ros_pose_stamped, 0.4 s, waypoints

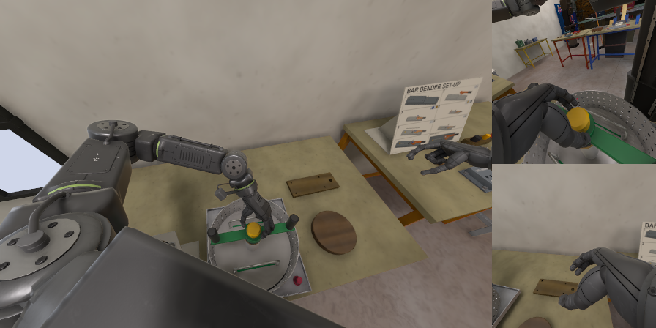R 573 -330 357, -24 59 -77, 93 38 0, 45, tips 12 11 105, 20 68 105, 5 68 105, -8 34 55, -18 33 50. L 272 59 230, -42 3 -91, 8 100 -1, 50, tips 13 -8 104, 20 -70 105, 5 -70 105, -8 -34 54, -18 -33 48. Base. Head 21 52. Camera 125 26 724, 58 22 -78, 36 -93 0
right_pose: {position: {x: 0.5731, y: -0.3298, z: 0.3572}, orientation: {x: -0.525, y: -0.780, z: -0.189, w: 0.284}}
right_gripper: {position: 0.0447}
right_thumb: {thumb_x: 0.0124, thumb_y: 0.0108, thumb_z: 0.1048}
right_index: {index_x: 0.0201, index_y: 0.0683, index_z: 0.1051}
right_middle: {middle_x: 0.0053, middle_y: 0.0680, middle_z: 0.1049}
right_ring: {ring_x: -0.0082, ring_y: 0.0337, ring_z: 0.0553}
right_little: {little_x: -0.0176, little_y: 0.0331, little_z: 0.0499}
left_pose: {position: {x: 0.2716, y: 0.0588, z: 0.2298}, orientation: {x: -0.038, y: -0.975, z: -0.006, w: 0.218}}
left_gripper: {position: 0.0497}
left_thumb: {thumb_x: 0.0129, thumb_y: -0.0079, thumb_z: 0.1042}
left_index: {index_x: 0.0198, index_y: -0.0702, index_z: 0.1051}
left_middle: {middle_x: 0.0048, middle_y: -0.0704, middle_z: 0.1054}
left_ring: {ring_x: -0.0084, ring_y: -0.0335, ring_z: 0.0535}
left_little: {little_x: -0.0178, little_y: -0.0326, little_z: 0.0482}
base: {forward: 0.0000, left: 0.0000, turn_left: 0.000}
head: {pan: 0.367, tilt: 0.899}

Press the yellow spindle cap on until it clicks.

right_pose: {position: {x: 0.5732, y: -0.3299, z: 0.3572}, orientation: {x: -0.525, y: -0.780, z: -0.189, w: 0.284}}
right_gripper: {position: 0.0441}
right_thumb: {thumb_x: 0.0124, thumb_y: 0.0116, thumb_z: 0.1045}
right_index: {index_x: 0.0197, index_y: 0.0677, index_z: 0.1048}
right_middle: {middle_x: 0.0053, middle_y: 0.0681, middle_z: 0.1049}
right_ring: {ring_x: -0.0083, ring_y: 0.0342, ring_z: 0.0553}
right_little: {little_x: -0.0182, little_y: 0.0331, little_z: 0.0493}
left_pose: {position: {x: 0.2715, y: 0.0591, z: 0.2379}, orientation: {x: -0.038, y: -0.976, z: -0.006, w: 0.213}}
left_thumb: {thumb_x: 0.0129, thumb_y: -0.0078, thumb_z: 0.1042}
left_index: {index_x: 0.0197, index_y: -0.0699, index_z: 0.1050}
left_middle: {middle_x: 0.0048, middle_y: -0.0706, middle_z: 0.1054}
left_ring: {ring_x: -0.0085, ring_y: -0.0336, ring_z: 0.0550}
left_little: {little_x: -0.0175, little_y: -0.0326, little_z: 0.0488}
head: {pan: 0.365, tilt: 0.899}
